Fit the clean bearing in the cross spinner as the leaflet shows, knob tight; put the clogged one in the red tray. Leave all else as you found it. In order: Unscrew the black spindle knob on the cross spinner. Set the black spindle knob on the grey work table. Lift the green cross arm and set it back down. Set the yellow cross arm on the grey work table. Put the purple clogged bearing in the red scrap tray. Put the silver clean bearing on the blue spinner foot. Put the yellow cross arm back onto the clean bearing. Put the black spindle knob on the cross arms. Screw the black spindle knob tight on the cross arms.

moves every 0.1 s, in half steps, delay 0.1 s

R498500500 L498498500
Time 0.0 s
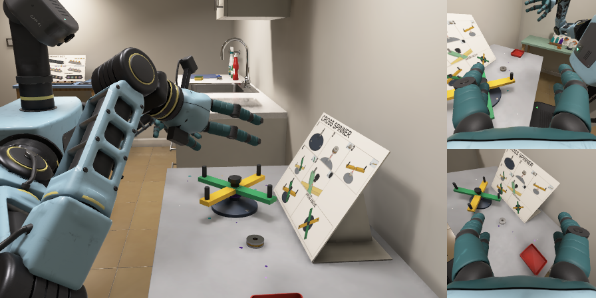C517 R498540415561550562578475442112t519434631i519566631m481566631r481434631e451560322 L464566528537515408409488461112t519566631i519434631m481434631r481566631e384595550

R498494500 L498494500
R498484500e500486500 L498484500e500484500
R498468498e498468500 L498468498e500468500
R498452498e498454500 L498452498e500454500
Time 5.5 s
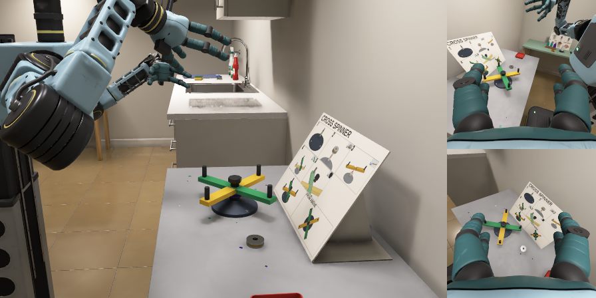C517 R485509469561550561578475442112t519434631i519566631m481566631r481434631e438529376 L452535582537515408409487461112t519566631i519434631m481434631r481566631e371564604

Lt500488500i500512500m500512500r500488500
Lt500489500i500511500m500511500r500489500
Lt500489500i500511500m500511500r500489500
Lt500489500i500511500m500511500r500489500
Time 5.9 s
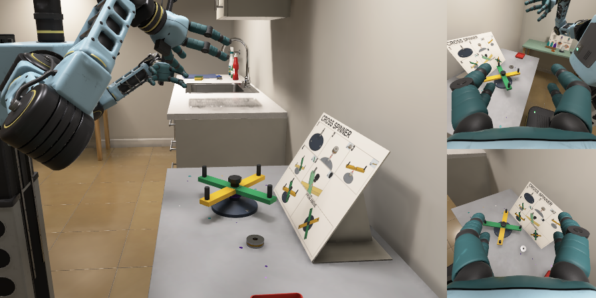C517 R485509469561550561578475442112t519434631i519566631m481566631r481434631e438529376 L452535582537515408409487461093t519554631i519445631m481445631r481555631e371564604

Lt500489500i500511500m500511500r500489500
Lt500489500i500511500m500511500r500489500
Lt500489500i500511500m500511500r500489500
Lt500488500i500511500m500511500r500489500
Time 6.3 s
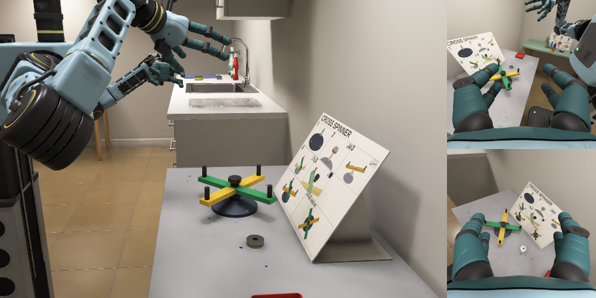C517 R485509469561550561578475442112t519434631i519566631m481566631r481434631e438529376 L452535582537515408409487461066t519540631i519458631m481458631r481542631e371564604

Lt500489500i500512500m500512500r500488500
Lt500495500i500511500m500511500r500489500
Lt500496500i500505500m500505500r500495500
Li500502499m500502499r500498499
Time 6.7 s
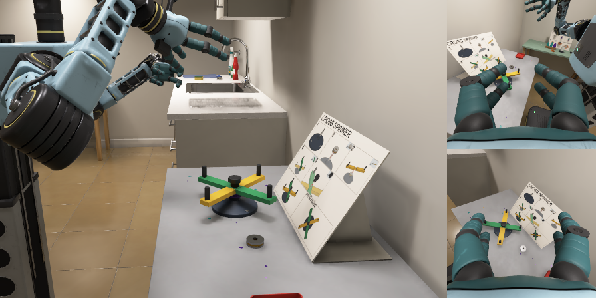C517 R485509469561550561578475442112t519434631i519566631m481566631r481434631e438529376 L452535582537515408409487461043t519528631i519469632m481469632r481531632e371564604

Lt500493498i500507498m500507498r500493498
Lt500499500i500502500m500502500r500498500
hold
hold
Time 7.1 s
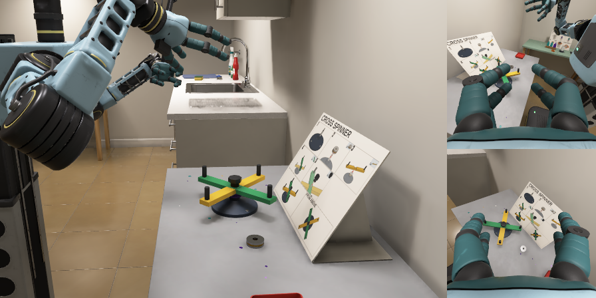C517 R485509469561550561578475442112t519434631i519566631m481566631r481434631e438529376 L452535582537515408409487461031t519523630i519476630m481476630r481524630e371564604

Lt500501500
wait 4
L496498499
hold
hold
hold
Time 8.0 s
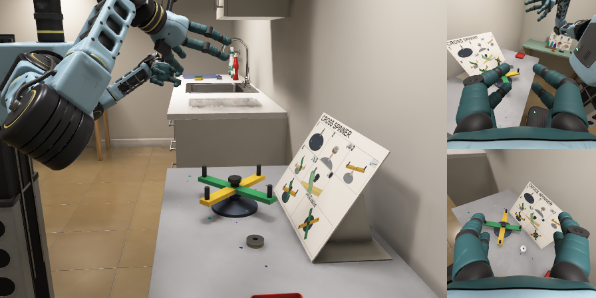C517 R485509469561550561578475442112t519434631i519566631m481566631r481434631e438529376 L452535582537515408409488461034t519525631i519475631m481475631r481525631e371564604

L498498498
L501496496498500500500
L509488490490500502500
L521478482478500502500
L534466476465500506500
L550454469451500510500e525506502
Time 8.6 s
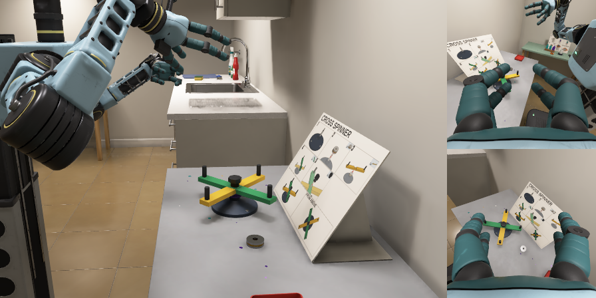C517 R485509469561550561578475442112t519434631i519566631m481566631r481434631e438529376 L453533581536511408409485462034t519525631i519475631m481475631r481525631e372565604

L563442465438500517500e531504503
L577434465425500525500e537506504
L590432469415502535500e543508501
L607440474405504549500e549508500
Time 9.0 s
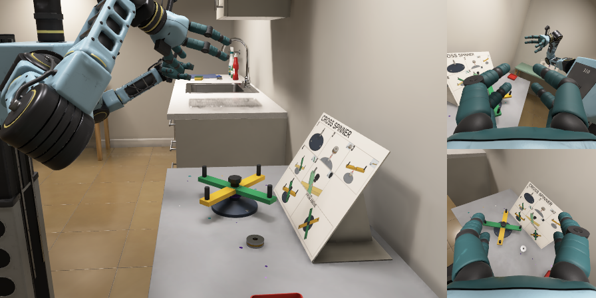C517 R485509469561550561578475442112t519434631i519566631m481566631r481434631e438529376 L463524575536484408410466471034t519525631i519475631m481475631r481525631e378565605

L626456479397506564500e553506499
L647482479394508581500e556506497
L664516474393512597500e564508493
L675554458391518612500e573512486
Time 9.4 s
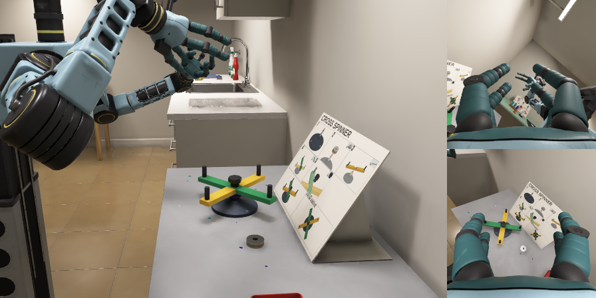C517 R485509469561550561578475442112t519434631i519566631m481566631r481434631e438529376 L484514571544449426428431506034t519525631i519475631m481475631r481525631e387566606

L680584427391526622500e587516473
L679602383390536628500e606516458
L674606329393544634500e632506443
L658606281404546638500
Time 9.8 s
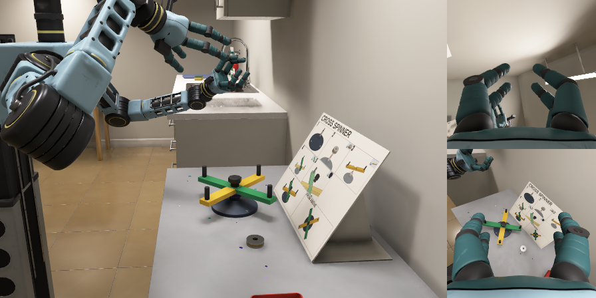C517 R485509469561550561578475442112t519434631i519566631m481566631r481434631e438529376 L515525562570448452486424563034t519525631i519475631m481475631r481525631e402568601

L628606251429540644500e658462427
L586614250463530644500e652434428
L535624275505524637500e639412432
L488632321545522620500e620400439
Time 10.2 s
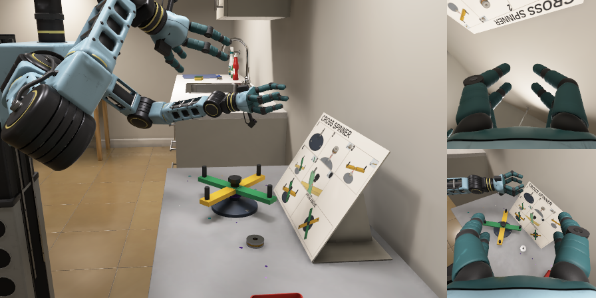C517 R486509469561550561578475442112t519434631i519566631m481566631r481434631e438529376 L541544524586489449547478585034t519525631i519475631m481475631r481525631e428565589

L451628378576526601500
L426616433595536583500
L410594483601546572500e567396452
L404570518600554562500e553402455
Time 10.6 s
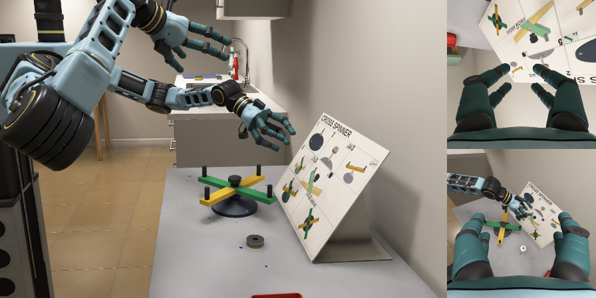C517 R486509468561550561578475442112t519434631i519566631m481566631r481434631e438528376 L536568499565555448568488572034t519525631i519475631m481475631r481525631e445550579

L403542541591558556500e540412459
L410518554579558549500e532420460
L418500554567552546500e524430463
L432488552554546542500e518442464
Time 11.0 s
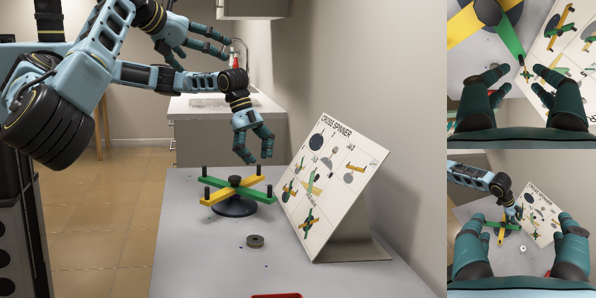C517 R486509468561550562578476442112t519434631i519566631m481566631r481434631e438528376 L520579504528593474591483538034t519525631i519475631m481475631r481525631e452535574

L445482546541536536500e511456472
L459482535529528528500e508468476
L473486523517518517500e507476483
L484492511e504490489
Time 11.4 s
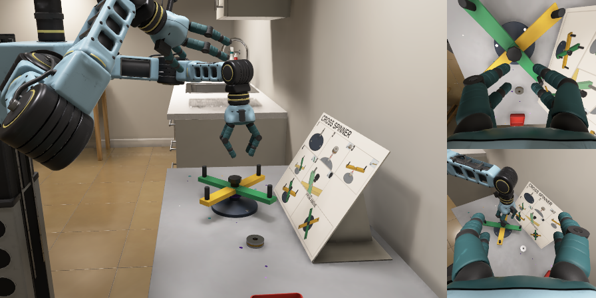C517 R486509468561550562578476442112t519434631i519566631m481566631r481434631e437528376 L511577511506600494599495515034t519525631i519475631m481475631r481525631e455527570

hold
hold
hold
hold
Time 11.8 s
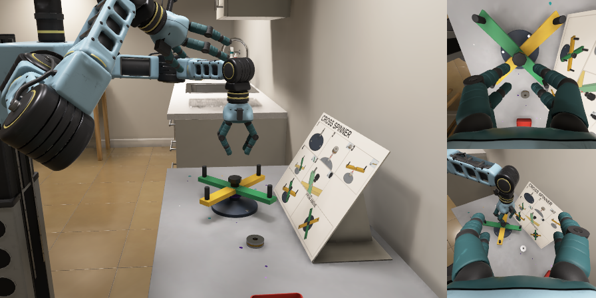C517 R486509468561550562578476442112t519434631i519566631m481566631r481434631e438528376 L508576513500600500600500509034t519525631i519475631m481475631r481525631e455525569

hold
L498498502
L497498505
hold
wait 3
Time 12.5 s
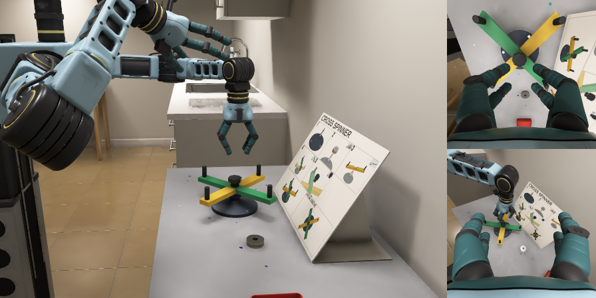C517 R486509468561550562578476442112t519434631i519566631m481566631r481434631e438528376 L508576514500600500600500509034t519525631i519475631m481475631r481525631e455525569

L496530503t500499500i500501500m500501500r500499500
L492562503
L490594504502502502500
L490606504
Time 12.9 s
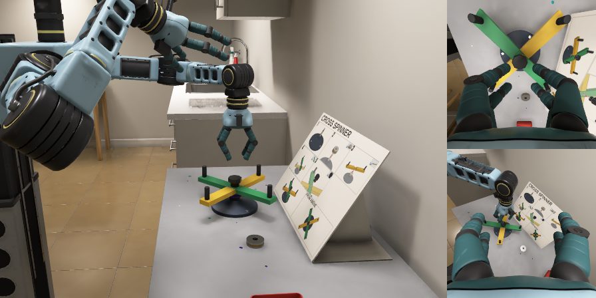C517 R485509468561550562578476442112t519434631i519566631m481566631r481434631e438528376 L508582514500600500600500509033t519524631i519475631m481475631r481525631e455527570

L490596502
L492574501
L494544501
L496520503
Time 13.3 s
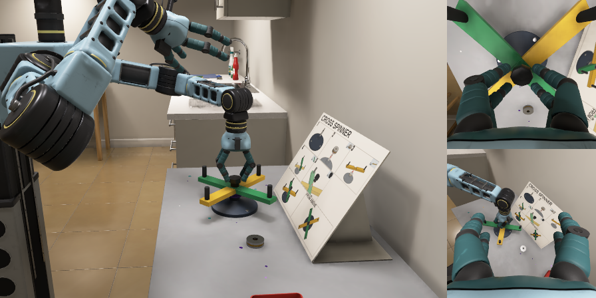C517 R486509468561550562578476442112t519434631i519566631m481566631r481434631e438528376 L507598514499600501600501508032t519524631i519476631m481476631r481524631e454535568

hold
hold
hold
Lt500495500i500506500m500506500r500494500
hold
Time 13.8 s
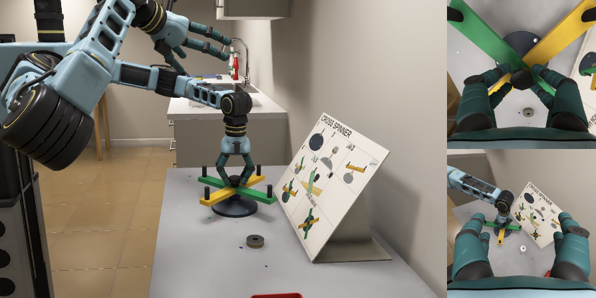C517 R486509468561550562578476442112t519434631i519566631m481566631r481434631e438528376 L507599514499600501600501508032t519524631i519476631m481476631r481524631e453536568

Lt500495500i500506500m500506500r500494500
Lt500495500i500506500m500506500r500494500
L498498500500498500500t500495498i500508497m500508497r500492497
L498498500500490498500t500486494i500522490m500522490r500478490
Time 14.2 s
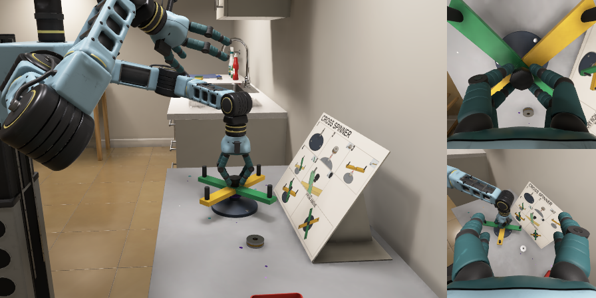C517 R486509468561550562578476442112t519434631i519566631m481566631r481434631e438528376 L507599514499600501600501508022t519520631i519481632m481481632r481519632e453536568

L496498501500456498500t500478489i500533481m500533481r500466481e502494500
L496498503500416498500t500478489i500534480m500533480r500466480
L498496500500384500500t500477489i500534480m500534480r500466480
L496496501500370500500m500534479r500466479
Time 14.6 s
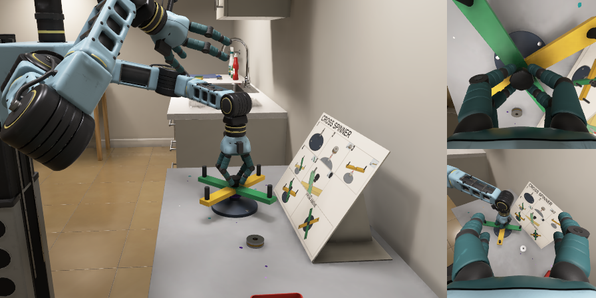C517 R486509468561550562578476442112t519434631i519566631m481566631r481434631e438528376 L507600514500600501593500537016t519516630i519485630m481485630r481516630e454536569

L496496503500368500500i500534479
L496496503500368498500
L496496503500368498500e500506498
L496496503500368498500
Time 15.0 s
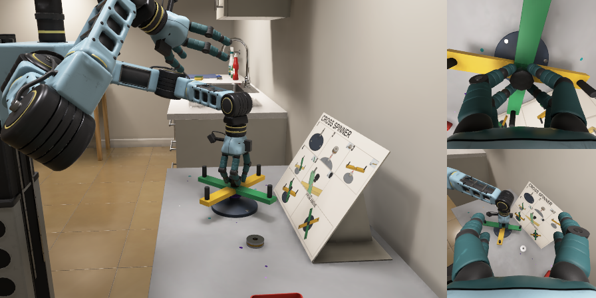C517 R486509468561550562578476442112t519434631i519566631m481566631r481434631e438528376 L507600514500600501541500591015t519516629i519484630m481485630r481516630e453538568

L496496503500366500500
L496496501500366500500
L496496501500368500500e499506496
L496496501500368498500
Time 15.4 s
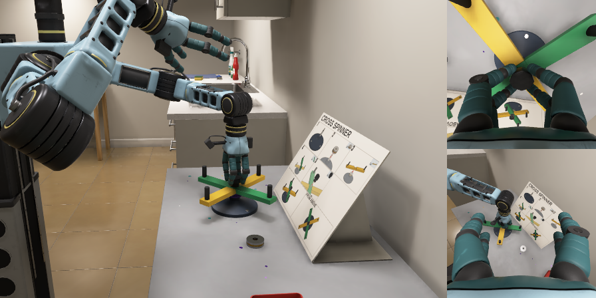C517 R486509468561550562578476442112t519434631i519566631m481566631r481434631e438528376 L507600514500600501465499594015t519516629i519484630m481485630r481516630e453539568

L496496501500368498500
L494496501500368500500
L496496501500368500500
L496496501500368500500e497510494
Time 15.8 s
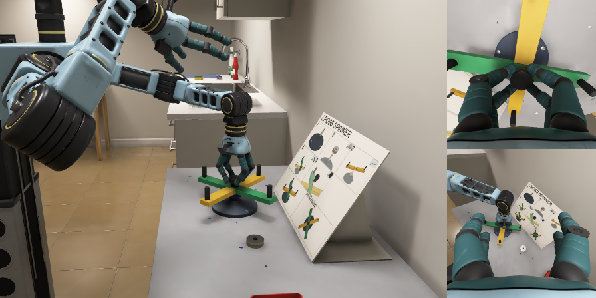C517 R486509469561550562578476442112t519434631i519566631m481566631r481434631e438529376 L507600514500600500414500551015t519516629i519484630m481485630r481516630e452541568

L496496501500368498500
L496496501500368498500
L496496501500368500500e499508494
L496496499500368500500
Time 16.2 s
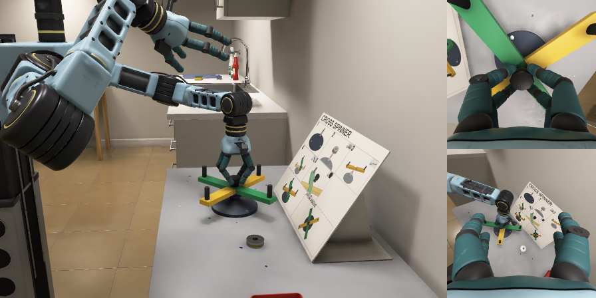C517 R486509469561550562578476442112t519434631i519566631m481566631r481434631e438528376 L507599514500600500406500466015t520516629i519484630m481485630r481516630e452543568

L496496499500368500500
L496496499502368498500
L496496499502368500500
L496496499500368500500e497512492
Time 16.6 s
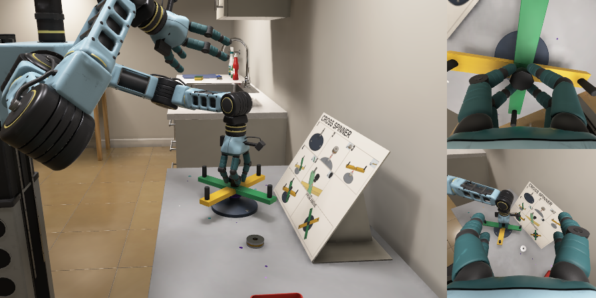C517 R486509469561550562578476442112t519434631i519566631m481566631r481434631e438528376 L507599514500600500457500410015t520516629i519484630m481485630r481516630e451545567

L496496499500368498500
L496496501500374498500
L496496501500410500500
hold
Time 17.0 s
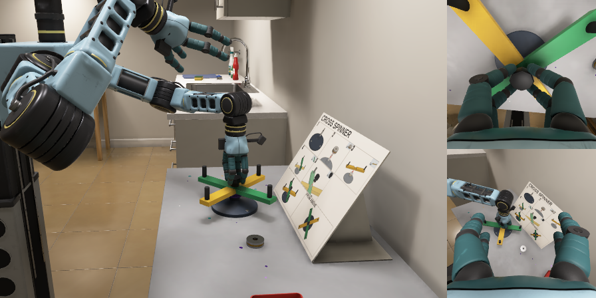C517 R486509469561550562578476442112t519434631i519566631m481566631r481434631e438528376 L507599514500600500530500405015t520516629i519484630m481485630r481516630e450548566

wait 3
Lt499479490i501534479m501533480r501465479
Lt499489496i501519492m501518492r501481492
Lt501500500i500501500m500500499r500501500
Lt500502500i500498500m500498500r500502500
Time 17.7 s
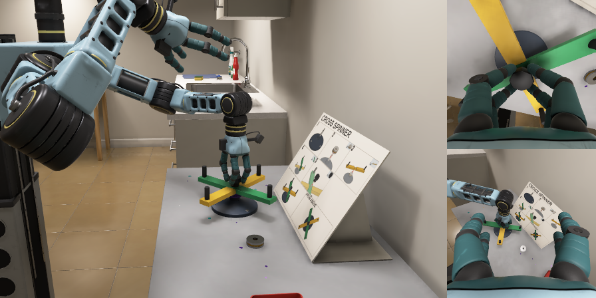C517 R486509468561550562578476442112t519434631i519566631m481566631r481434631e438528376 L507599514500600500542500409016t519516630i519484630m481485630r481516630e450549566

L498498500t500504500i500496500m500496500r500504500
L498498502t499506500i500493500m500493500r500507500
Lt499508501i500492500m500492500r500508500
L498498502500524500500t499505501i500492500m500492500r500506500
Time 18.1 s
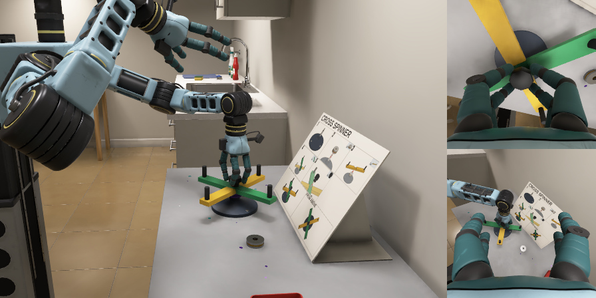C517 R485509468561550562578476442112t519434631i519566631m481566631r481434631e438528376 L507599514500600500542500409027t519522630i519478631m481479630r481522631e450549565

L498500502500566500500i500497500m500496501r500503500
L498500502500604500500e507482505
L498500502500624500500
L498498502500632500500m500501500
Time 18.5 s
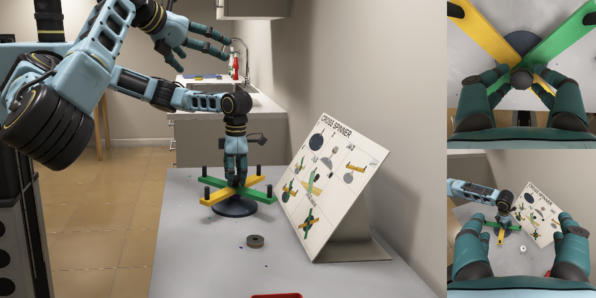C517 R486509468561550562578476442112t519434631i519566631m481566631r481434631e438528376 L507599514499600501503501400035t519525631i519474631m481474631r481526631e450548566

L498498502498634500500
L498498502498634500500
L496498503498634500500e507482505
L496498503500634500500
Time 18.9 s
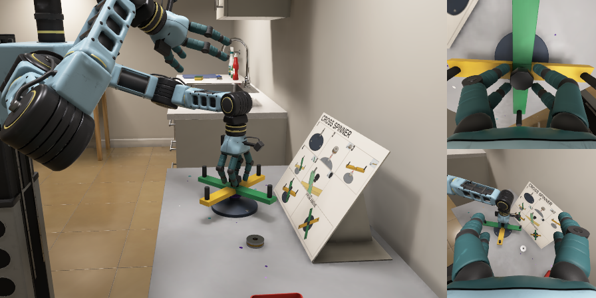C517 R486509468561550562578476442112t519434631i519566631m481566631r481434631e438529376 L507599514500600500439500421035t519525631i519474631m481474631r481526631e451545567

L496498503500634500500
L498498502500632500500
L498498502500632502500
L498498502500632502500
